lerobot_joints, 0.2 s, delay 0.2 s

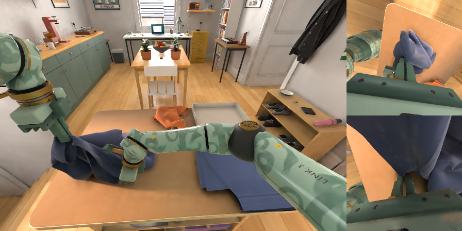R joints 86 -5 -100 77 -118 69 -24, 440 159 19, 0 33 -94, 100 -3 -1, 8. L joints 98 58 -69 113 149 -138 23, 450 282 245, 1 0 -100, 100 9 1, 3. Torso joints 279. Base. Head -3 38. Camera 177 -3 526, 78 -3 -62, -4 -100 0
{"right_j1.pos": 86.4, "right_j2.pos": -4.8, "right_j3.pos": -100.3, "right_j4.pos": 76.8, "right_j5.pos": -118.2, "right_j6.pos": 69.1, "right_j7.pos": -23.9, "right_grip.pos": 8, "left_j1.pos": 98.2, "left_j2.pos": 57.9, "left_j3.pos": -69.4, "left_j4.pos": 113.0, "left_j5.pos": 148.8, "left_j6.pos": -137.8, "left_j7.pos": 23.1, "left_grip.pos": 3, "t1.pos": 278.6, "forward.pos": 0.0, "left.pos": 0.0, "turn_left.pos": 0.0, "pan.pos": -2.5, "tilt.pos": 38.5}

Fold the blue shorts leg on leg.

{"right_j1.pos": 86.5, "right_j2.pos": -4.8, "right_j3.pos": -100.4, "right_j4.pos": 77.2, "right_j5.pos": -118.6, "right_j6.pos": 69.0, "right_j7.pos": -23.4, "right_grip.pos": 3, "left_j1.pos": 98.3, "left_j2.pos": 57.9, "left_j3.pos": -69.5, "left_j4.pos": 113.0, "left_j5.pos": 148.9, "left_j6.pos": -137.8, "left_j7.pos": 23.1, "left_grip.pos": 0, "t1.pos": 278.7, "forward.pos": 0.2, "left.pos": 0.0, "turn_left.pos": 0.0, "pan.pos": -2.5, "tilt.pos": 38.5}
